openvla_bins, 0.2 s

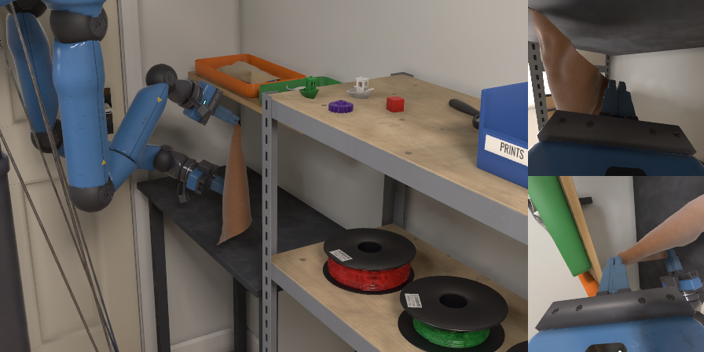R -81 -145 1906, 72 37 59, -48 88 4, 0. L -85 43 2078, 89 41 -21, 40 -44 81, 4. Base. Camera 899, 0 -93 -36

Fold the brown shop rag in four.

128 128 128 128 128 128 0 128 128 128 128 128 128 7 128 128 128
